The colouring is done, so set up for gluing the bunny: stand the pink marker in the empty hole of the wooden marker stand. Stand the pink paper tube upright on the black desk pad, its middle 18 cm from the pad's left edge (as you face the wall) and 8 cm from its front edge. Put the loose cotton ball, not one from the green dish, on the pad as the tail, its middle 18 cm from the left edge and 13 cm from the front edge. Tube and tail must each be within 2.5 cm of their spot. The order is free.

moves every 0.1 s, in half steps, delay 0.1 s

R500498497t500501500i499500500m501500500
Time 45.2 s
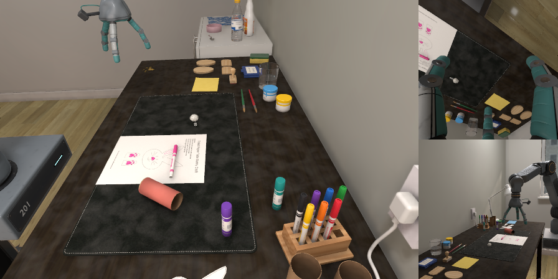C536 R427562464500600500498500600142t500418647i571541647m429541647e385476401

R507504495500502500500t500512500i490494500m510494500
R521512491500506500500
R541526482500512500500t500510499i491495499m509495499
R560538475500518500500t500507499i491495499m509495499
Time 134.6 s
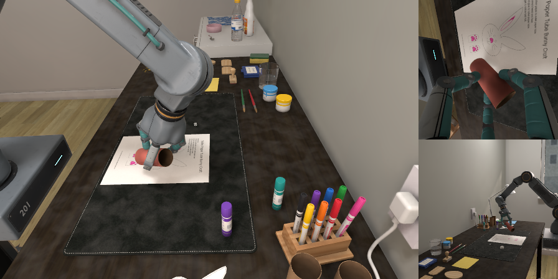C536 R462595372463590524568544442042t500475646i527515646m473515646e424489358

R467494608468514470500
R467494608468514470500m507499498
R467494608469514469500
R467494608469514469500t500500501
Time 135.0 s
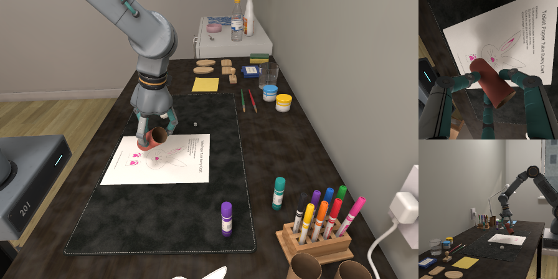C536 R457594391481598507569518430042t500475645i527515646m473515646e412480373

R467494608469514469500i492499498
R468494606468514470500
R468496606468514470500t500502499i494497498m505497498
R470498608468514470500
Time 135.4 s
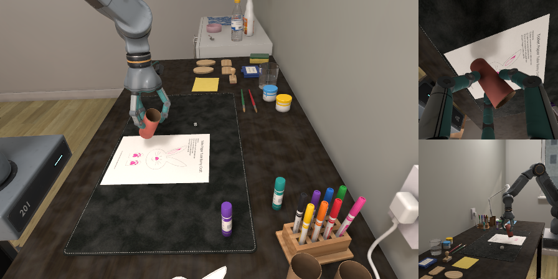C536 R451594409500599488564491423042t500475646i527515646m473515646e402478387

R468496609469514469500
R468498609469516469500m506499499
R468500606469516469500i494499499
R470506608468514470500
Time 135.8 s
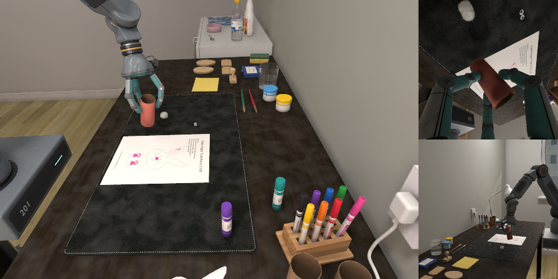C536 R446593428515594468553465423042t500475646i527514646m473514646e397483403

R470514605469512474500
R472524599471512478500i493498498
R476526579477510484500
R484524557483506489500
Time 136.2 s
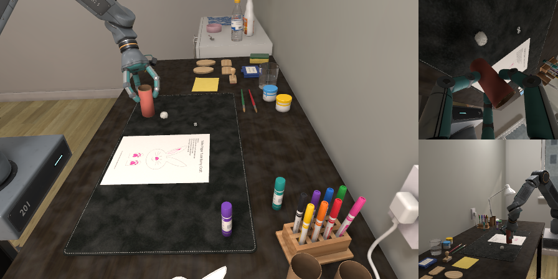C536 R441596448527581448538441429042t500475646i527514646m473515646e393499427

R490514531
Rm507498498
Ri493499498
R500498497500500500500
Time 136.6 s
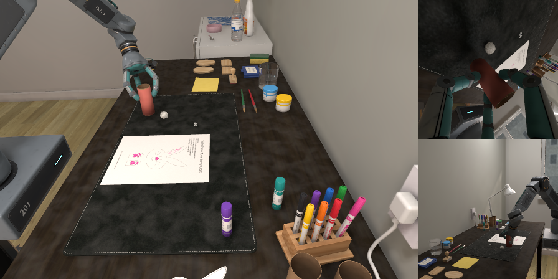C536 R439598454529577443535436432042t500475646i527514646m473515646e393504432

hold
Rm507499498
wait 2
R500498500
R501506498
R504520498502500501500
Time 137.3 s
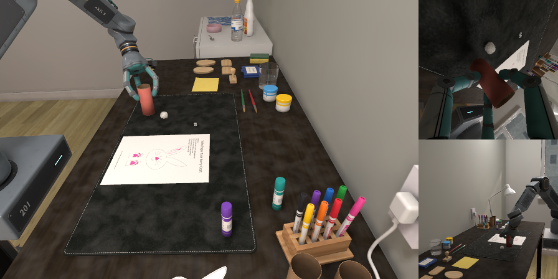C536 R439598454529577443535436432042t500475646i527515646m473515646e393504432

R505530497
R504530498
R501522498502500501500
hold
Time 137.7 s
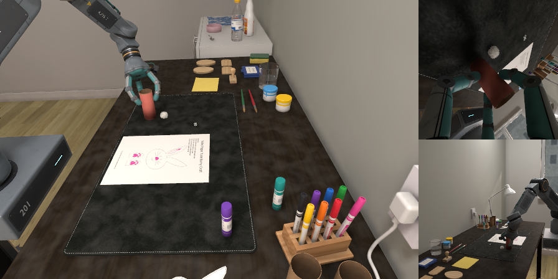C536 R440603453529577443535436431042t500475646i527515646m473515646e394506433

R501504498
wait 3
Rt500500501i497498499m504499499
Rt500499500i500499500m501500500
Rt500498500i502501500m498501500
Rt500495500i503502500m497502500
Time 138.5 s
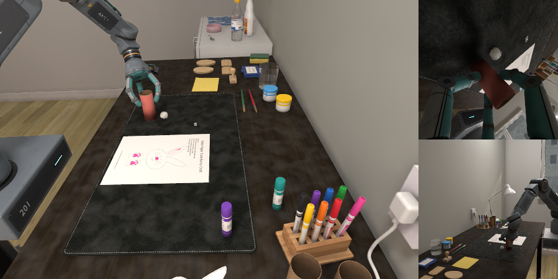C536 R440604454528578444535437431044t500475646i528516646m471517647e394507433

Rt500487500i509506500m491505500
Rt500486501i510506500m490506500
Rt500489501i506503500m495503500
hold
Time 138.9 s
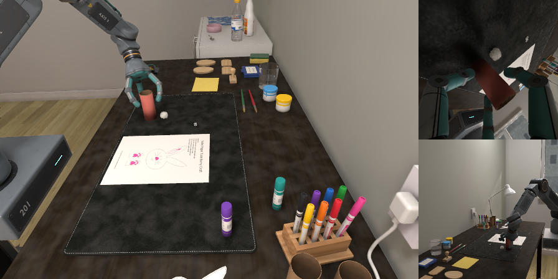C536 R440604454528578443535437431067t500461647i536521646m463521647e395507433

Rt500497500
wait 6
R500498497
hold
hold
hold
R497486503
R494470510
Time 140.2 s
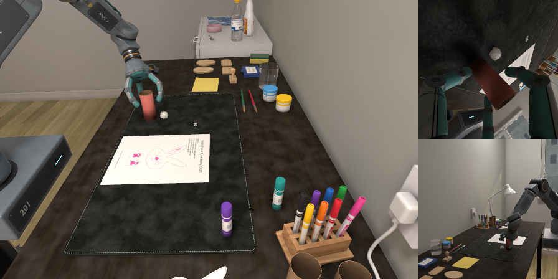C536 R440604454528578443535437431069t500458647i537521646m463521647e394507433

R490452518
R488442524
R485432527
R486424530
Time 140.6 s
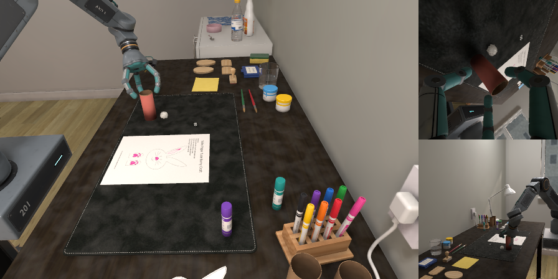C536 R438595458528578444535437431069t500458647i537521646m463521647e392504432

R486420530
R485422527
R486436522
R490454515
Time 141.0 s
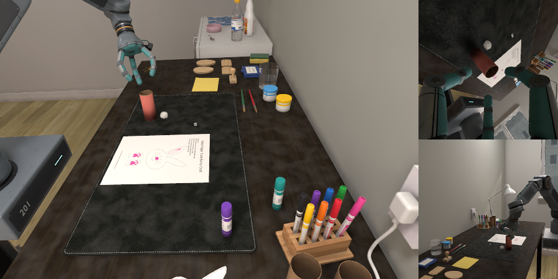C536 R436583462528578444535437431069t500458647i537521646m463521647e390502432

R496472507
R499486502
hold
hold
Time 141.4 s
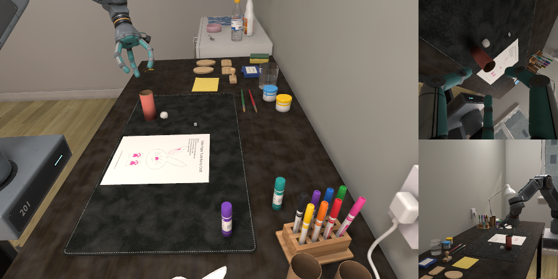C536 R435578464528578444535437431069t500458647i537521646m463521647e388501431

hold
hold
hold
hold
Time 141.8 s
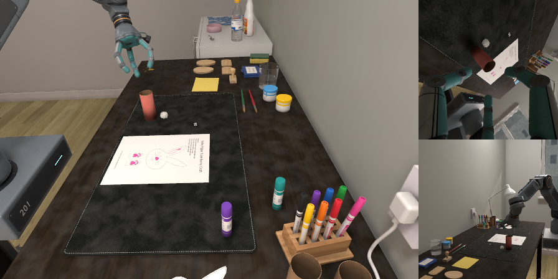C536 R435578464528578444535437431069t500458647i537521646m463521647e388501431

hold
hold
hold
hold
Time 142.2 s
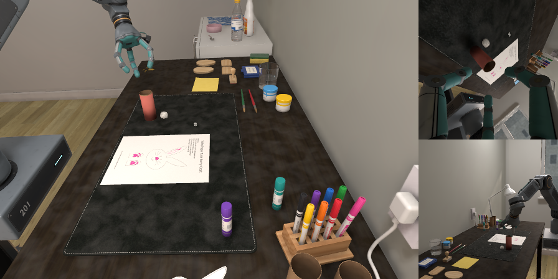C536 R435578464528578444535437431069t500458647i537521646m463521647e388501431

done
